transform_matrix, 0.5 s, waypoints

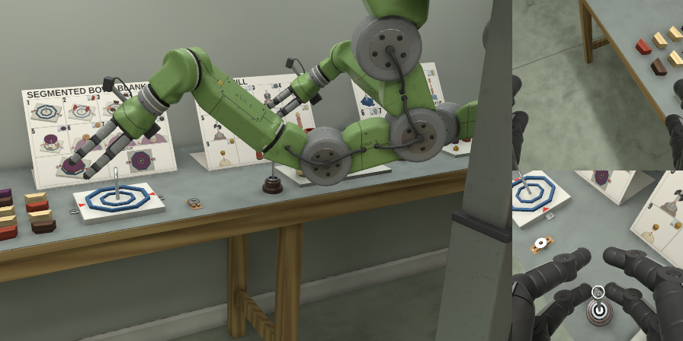R 606 67 226, 57 51 -64, 67 -74 0, 9, tips 18 -13 147, 18 13 147, -18 13 147, -18 -13 147. L 406 636 255, 43 61 -67, 82 -58 0, 126, tips 18 74 147, 18 -74 147, -18 -74 147, -18 74 147. Base. Camera -634 949 603, 78 -52 -34, -55 -83 2
right matrix: 0.479 0.670 0.567 0.606 0.431 -0.742 0.513 0.067 0.765 -0.001 -0.644 0.226; gripper: 0.009; thumb: 0.018 -0.013 0.147; index: 0.018 0.013 0.147; middle: -0.018 0.013 0.147; ring: -0.018 -0.013 0.147
left matrix: 0.386 0.818 0.426 0.406 0.545 -0.575 0.610 0.636 0.744 -0.003 -0.668 0.255; gripper: 0.126; thumb: 0.018 0.074 0.147; index: 0.018 -0.074 0.147; middle: -0.018 -0.074 0.147; ring: -0.018 0.074 0.147
base: 0.000 0.000 0.000

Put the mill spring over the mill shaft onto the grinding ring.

right matrix: 0.479 0.670 0.567 0.609 0.431 -0.742 0.514 0.072 0.765 -0.002 -0.644 0.201; middle: -0.018 0.010 0.146; ring: -0.018 -0.011 0.146
left matrix: 0.386 0.818 0.426 0.406 0.545 -0.575 0.610 0.635 0.744 -0.003 -0.668 0.255
base: 0.001 0.000 0.000
